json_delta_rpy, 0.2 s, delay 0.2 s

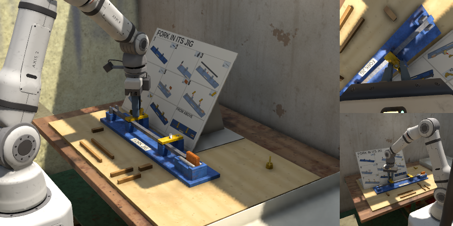R 496 149 84, 0 0 -100, 65 76 0, 17. Base. Camera -189 -1070 632, 51 77 -37, 83 -56 0

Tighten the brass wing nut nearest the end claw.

{"arm": {"rotation": {"roll": 0.0, "pitch": 0.0, "yaw": -3.5}, "grip": 0.00}}
